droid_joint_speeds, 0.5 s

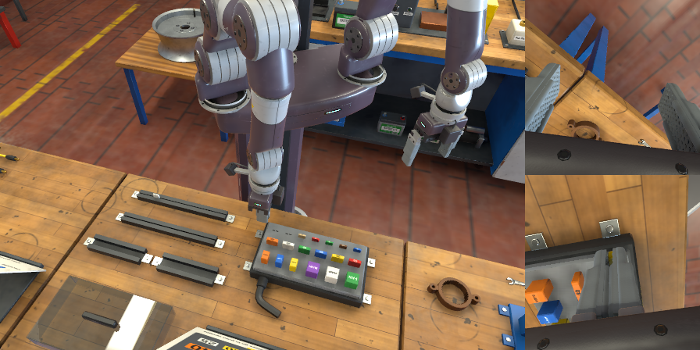R joints -8 29 35 123 4 -7 -52, 292 -157 90, 0 -1 -100, -83 55 0, 4. L joints 14 2 34 121 0 23 -14, 318 253 216, 0 0 -100, 0 100 0, 94. Torso joints 835. Base. Camera 816 -319 855, -64 20 -74, 29 96 0

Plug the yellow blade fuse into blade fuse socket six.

[-0.28, 0.26, -0.24, -0.21, 0.08, 0.19, 0.20, 1.00, 0.00, -0.03, 0.06, -0.03, 0.00, 0.00, 0.00, 0.00, 0.005, 0.000, 0.000, 0.000]
